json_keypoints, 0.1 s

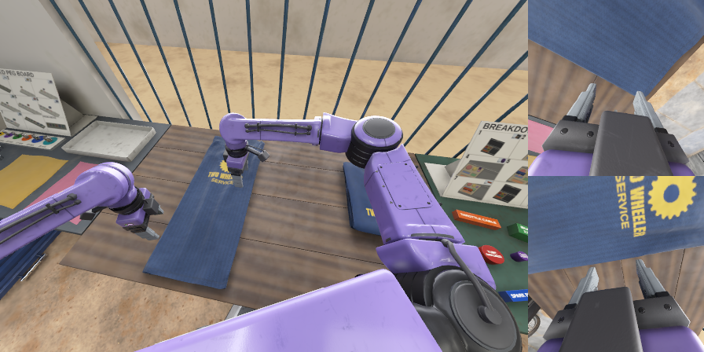R 535 -46 124, 0 0 -100, 91 -42 0, 70. L 421 240 124, 0 0 -100, -100 10 0, 70. Base. Head -15 52. Camera 123 -19 639, 59 -16 -79, -26 -97 0
{"right": {"points": [535.1, -46.1, 244.0, 494.2, -26.7, 124.1, 575.8, -64.8, 123.9]}, "left": {"points": [420.6, 240.7, 244.2, 376.3, 244.7, 124.0, 465.6, 236.1, 124.3]}, "base": [0.0, 0.0, 0.000], "head": [-0.264, 0.907]}

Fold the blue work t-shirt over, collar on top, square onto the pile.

{"right": {"points": [533.9, -45.1, 239.4, 493.0, -25.7, 119.5, 574.5, -63.8, 119.3]}, "left": {"points": [434.3, 234.5, 244.0, 390.2, 239.3, 123.9, 479.2, 229.2, 124.2]}, "base": [0.0, 0.0, -0.001], "head": [-0.265, 0.907]}
